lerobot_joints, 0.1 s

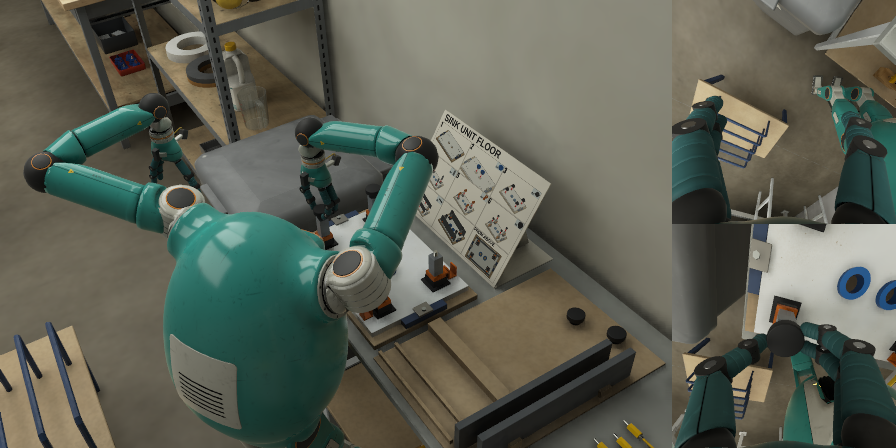R joints 115 24 -80 93 -75 84 14, 367 98 1013, 0 0 -100, -20 -98 0, 33, tips 0 -25 145, 12 25 147, -12 25 146. L joints 101 135 -79 131 -66 93 -71, 221 454 1075, 0 0 -100, 0 -100 0, 126, tips 0 75 145, 12 -74 147, -12 -74 147. Torso joints 473. Base. Camera -770 -807 2158, 61 46 -64, 54 -84 -9
{"right_j1.pos": 114.8, "right_j2.pos": 23.6, "right_j3.pos": -80.1, "right_j4.pos": 92.7, "right_j5.pos": -75.4, "right_j6.pos": 83.5, "right_j7.pos": 13.6, "right_grip.pos": 26, "right_thumb_x.pos": 0.0, "right_thumb_y.pos": -25.0, "right_thumb_z.pos": 145.2, "right_index_x.pos": 11.5, "right_index_y.pos": 25.4, "right_index_z.pos": 146.5, "right_middle_x.pos": -11.5, "right_middle_y.pos": 24.8, "right_middle_z.pos": 146.4, "left_j1.pos": 100.6, "left_j2.pos": 134.5, "left_j3.pos": -79.1, "left_j4.pos": 131.5, "left_j5.pos": -66.5, "left_j6.pos": 93.1, "left_j7.pos": -70.6, "left_grip.pos": 100, "left_thumb_x.pos": 0.0, "left_thumb_y.pos": 75.1, "left_thumb_z.pos": 145.5, "left_index_x.pos": 11.5, "left_index_y.pos": -74.1, "left_index_z.pos": 146.5, "left_middle_x.pos": -11.5, "left_middle_y.pos": -74.1, "left_middle_z.pos": 146.5, "t1.pos": 473.2, "forward.pos": 0.0, "left.pos": 0.0, "turn_left.pos": 0.0}

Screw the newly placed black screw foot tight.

{"right_j1.pos": 116.6, "right_j2.pos": 24.0, "right_j3.pos": -82.2, "right_j4.pos": 92.7, "right_j5.pos": -73.7, "right_j6.pos": 81.7, "right_j7.pos": 42.4, "right_grip.pos": 15, "right_thumb_x.pos": 0.0, "right_thumb_y.pos": -9.1, "right_thumb_z.pos": 140.3, "right_index_x.pos": 11.5, "right_index_y.pos": 13.2, "right_index_z.pos": 143.1, "right_middle_x.pos": -11.5, "right_middle_y.pos": 13.6, "right_middle_z.pos": 142.8, "left_j1.pos": 100.7, "left_j2.pos": 134.6, "left_j3.pos": -79.0, "left_j4.pos": 131.5, "left_j5.pos": -66.5, "left_j6.pos": 93.2, "left_j7.pos": -70.6, "left_grip.pos": 100, "left_thumb_x.pos": 0.0, "left_thumb_y.pos": 75.1, "left_thumb_z.pos": 145.4, "left_index_x.pos": 11.5, "left_index_y.pos": -74.1, "left_index_z.pos": 146.5, "left_middle_x.pos": -11.5, "left_middle_y.pos": -74.1, "left_middle_z.pos": 146.5, "t1.pos": 473.1, "forward.pos": -0.1, "left.pos": -0.1, "turn_left.pos": 0.0}
